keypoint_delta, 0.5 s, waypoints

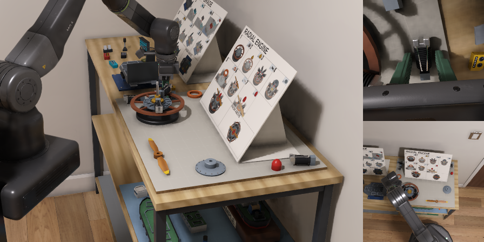R -43 807 1843, 0 100 0, -7 0 100, 38. Base. Camera 836, 1 44 90, 100 -1 0

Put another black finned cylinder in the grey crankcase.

R500502499499499522501499480
